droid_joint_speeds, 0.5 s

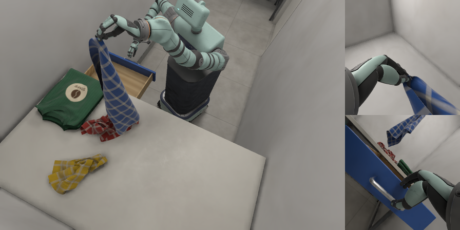R joints -35 62 12 134 14 1 38, 377 -325 775, 55 26 -79, 72 33 61, 44, tips 13 11 104, 17 68 105, 4 68 105. L joints 132 31 -12 31 36 -45 20, 742 137 1474, 92 -17 -34, -34 6 -94, 0, tips 13 -35 105, 17 -42 105, 4 -40 104. Torso joints 133. Base. Camera 910 601 1898, -36 -28 -89, -76 65 10

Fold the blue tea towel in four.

[0.12, 0.48, 0.42, 0.19, 0.47, -0.45, 0.42, 0.45, 0.000, 0.000, 0.000, 0.000, 0.000, 0.000, 0.000, 0.000, 0.000, 0.00, 0.00, 0.00, 0.01, 0.00, 0.00, 0.00, 1.00, 0.000, 0.000, 0.000, 0.000, 0.000, 0.000, 0.000, 0.000, 0.000, 0.000, 0.000, 0.000, 0.000]
